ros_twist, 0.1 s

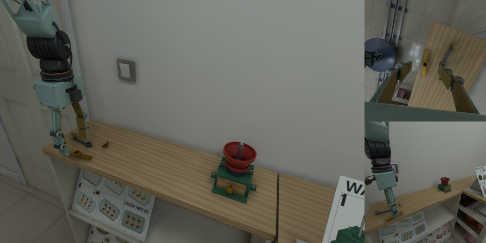R 627 239 934, 0 0 -100, 99 16 0, 96. Camera 176 -356 1395, 82 31 -49, 38 -92 5

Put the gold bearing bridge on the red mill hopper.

twist: {linear: {x: 0.000, y: 0.000, z: -0.078}, angular: {x: 0.00, y: 0.03, z: -0.01}}
gripper: {position: 0.064}
